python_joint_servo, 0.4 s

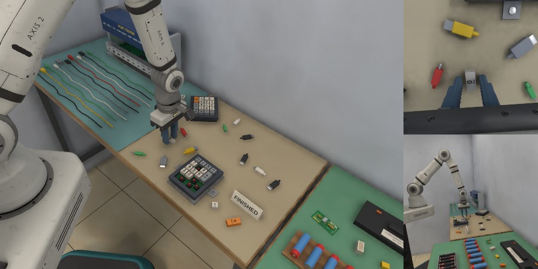R joints 41 42 124 1 15 81, 380 -276 839, 0 1 -100, -84 54 1, 28. Torso joints 566. Base. Camera -259 -408 1479, 72 3 -69, 9 -100 4
arm.servo_j([0.715, 0.726, 2.158, 0.020, 0.266, 1.412])
arm.gripper.move(0.028)
torso.move(0.566)
base.move(0.000, 0.000, 0.000)

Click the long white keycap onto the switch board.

arm.servo_j([0.715, 0.725, 2.164, 0.021, 0.253, 1.410])
arm.gripper.move(0.014)
